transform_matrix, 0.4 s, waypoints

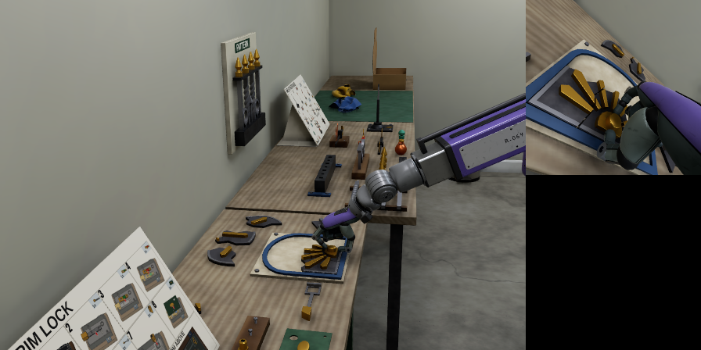R 647 -103 24, 3 -6 -100, 88 -46 5, 9, tips 18 28 105, 20 70 106, 7 33 70, -8 29 65, -17 30 56. Base. Camera 956 1275 716, -9 -94 -32, -99 10 -4
matrix: 0.466 0.884 0.030 0.647 0.884 -0.464 -0.058 -0.103 -0.037 0.053 -0.998 0.024; gripper: 0.009; thumb: 0.018 0.028 0.105; index: 0.020 0.070 0.106; middle: 0.007 0.033 0.070; ring: -0.008 0.029 0.065; little: -0.017 0.030 0.056
base: 0.000 0.000 0.000

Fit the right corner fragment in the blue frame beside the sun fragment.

matrix: 0.466 0.884 0.029 0.648 0.884 -0.464 -0.058 -0.104 -0.037 0.053 -0.998 0.026; thumb: 0.018 0.027 0.105; index: 0.018 0.069 0.105; middle: 0.007 0.034 0.079; ring: -0.008 0.029 0.069; little: -0.017 0.030 0.061
